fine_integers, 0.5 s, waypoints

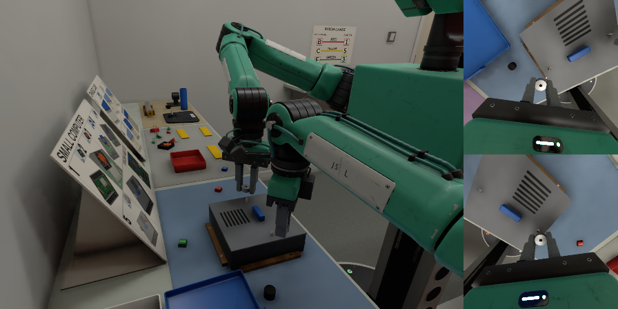R 495 -82 86, 0 0 -100, 74 -68 0, 23. L 491 90 95, 0 0 -100, -67 -74 0, 22. Base. Camera 735 456 430, -32 -86 -40, -94 34 1
49509,-8186,8585,-28724,-12646,-19,2314,49086,8993,9463,-29281,11317,-1,2192,0,0,0

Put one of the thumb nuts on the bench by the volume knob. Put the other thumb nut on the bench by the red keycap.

49108,-16057,5239,-28726,-12645,6,12,47644,14922,4301,-29276,11315,44,18,-4,-4,-3
